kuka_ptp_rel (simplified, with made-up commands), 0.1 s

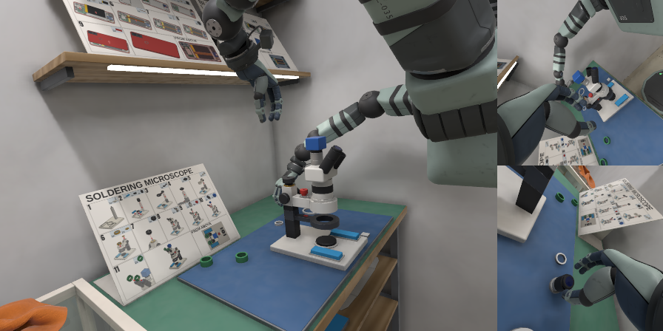R joints 94 27 48 58 15 -32 -93, 626 -177 80, 0 0 -100, 50 87 0, 42, tips 12 12 104, 20 66 106, 5 67 105, -8 34 56. L joints 170 45 25 110 23 -61 -89, 396 199 414, 0 -1 -100, -8 100 -1, 30, tips 12 -18 105, 20 -60 105, 5 -61 105, -9 -34 55. Torso joints 781. Base. Camera 41 677 420, 65 -74 -18, -76 -65 -11

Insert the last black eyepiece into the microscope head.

R: PTP_REL {A1 -1.20, A2 -0.40, A3 -0.08, A4 -1.11, A5 -0.74, A6 -0.06, A7 -0.13}
R: GRIP(42.4)
L: GRIP(30.0)
